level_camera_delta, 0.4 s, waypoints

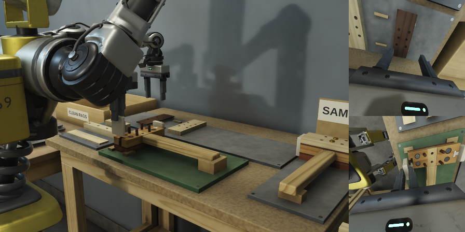R -160 238 910, -3 100 -4, 64 5 76, 11. L -76 256 1276, 0 100 0, -75 0 66, 67. Base. Camera 1220, 0 26 97, 100 1 0

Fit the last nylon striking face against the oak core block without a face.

R498504500500503500489 L500500500 B500500500
